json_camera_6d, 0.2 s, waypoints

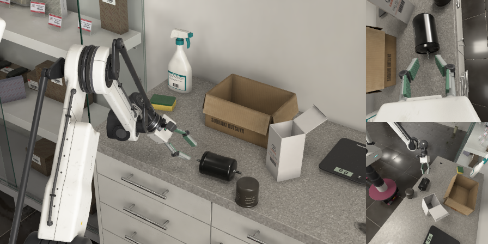R 21 94 1992, 71 56 43, -40 82 -40, 41. Camera 1247, 0 -84 -54
{"arm": {"position": [0.021, 0.094, 1.992], "rotation": [0.577, -0.115, -0.809, -0.403, 0.821, -0.404], "gripper": 0.041}}

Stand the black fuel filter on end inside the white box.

{"arm": {"position": [0.043, 0.116, 2.013], "rotation": [0.579, -0.112, -0.808, -0.396, 0.827, -0.399], "gripper": 0.035}}
